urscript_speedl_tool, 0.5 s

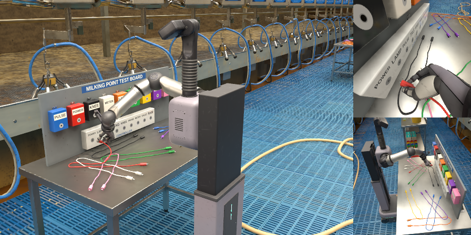R -397 656 1701, -69 71 15, 57 40 71, 3, tips 14 28 104, 13 50 105, 5 38 53, -8 37 47. Base. Camera 1530, 0 30 95, 100 0 0

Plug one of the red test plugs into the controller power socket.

speedl(in_tool([0.028, -0.012, 0.036, 0.04, 0.00, -0.05]), a=5)
rq_move(255)
set_thumb([0.000, 0.000, 0.000])
set_index([0.000, 0.000, 0.000])
set_middle([0.000, 0.000, 0.000])
set_ring([0.000, 0.000, 0.000])
set_base([0.000, 0.000, 0.000])
